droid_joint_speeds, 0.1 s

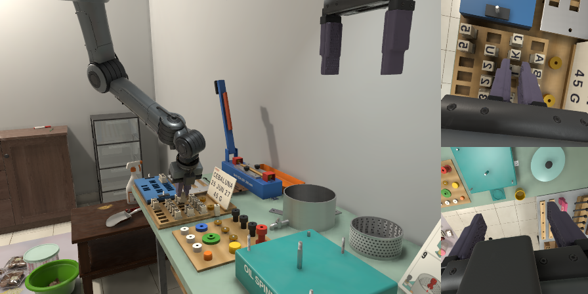R joints -27 118 4 127 -55 5 137, 339 -413 460, 0 0 -100, 0 -100 0, 94. L joints 6 22 -61 77 -4 -86 -28, 276 212 73, 1 50 -87, 100 0 0, 16. Torso joints 733. Base. Camera -26 -740 455, 41 88 -23, 90 -43 -2

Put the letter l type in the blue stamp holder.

[0.00, 0.00, 0.00, 0.00, 0.00, 0.00, 0.00, 0.00, -0.15, 0.24, 0.23, 0.45, -0.08, -0.17, -0.09, 0.89, 0.000, 0.000, 0.000, 0.00]
